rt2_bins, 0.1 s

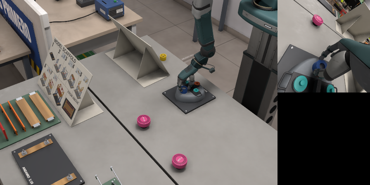R 439 -96 83, 0 0 -100, 96 -29 0, 16, tips 19 24 125, 23 67 125, 6 45 70. Base. Camera 1435 915 1269, -43 -62 -66, -82 57 0

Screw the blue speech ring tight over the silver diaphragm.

0 128 128 128 128 128 128 252 129 128 127 128 128 128 128 128 128 128 128 128
